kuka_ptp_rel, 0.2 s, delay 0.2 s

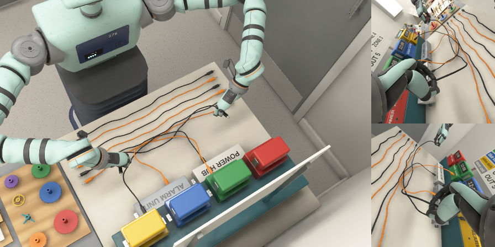R joints 83 71 -65 111 119 -64 8, 487 -136 137, -1 -1 -100, 40 91 -1, 0, tips 14 33 90, 16 44 92, 5 38 53. L joints 84 89 -73 109 136 -61 -19, 480 252 136, -1 1 -100, -41 91 1, 0, tips 13 -33 90, 16 -44 92, 5 -37 53. Torso joints 218. Base. Camera 865 -222 1290, -32 27 -91, 51 86 8

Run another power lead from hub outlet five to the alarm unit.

R: PTP_REL {A1 0.31, A2 -3.24, A3 0.75, A4 -3.27, A5 4.71, A6 -4.22, A7 -6.42}
R: GRIP(0.1)
L: PTP_REL {A1 0.17, A2 -2.82, A3 0.93, A4 -2.31, A5 3.35, A6 -4.57, A7 -4.08}
L: GRIP(0.3)
